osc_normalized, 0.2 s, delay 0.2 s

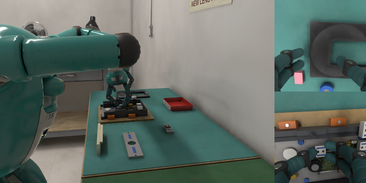R 391 128 33, 11 0 -99, 99 8 11, 11, tips 0 -14 144, 12 15 146, -12 15 146. L 404 367 43, 0 0 -100, 100 7 0, 56, tips 0 37 146, 12 -36 147, -12 -36 147. Base. Camera 372 -767 324, 10 96 -26, 99 -10 0

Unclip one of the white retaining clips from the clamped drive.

[-0.002, -0.001, 0.040, 0.000, 0.000, 0.000, 1.00, 0.000, 0.000, 0.000, 0.000, 0.000, 0.000, 0.000, 0.000, 0.000, 0.002, 0.001, -0.002, 0.000, 0.000, 0.000, 0.12, 0.000, 0.000, 0.000, 0.000, 0.000, 0.000, 0.000, 0.000, 0.000, 0.000, 0.000, 0.000]
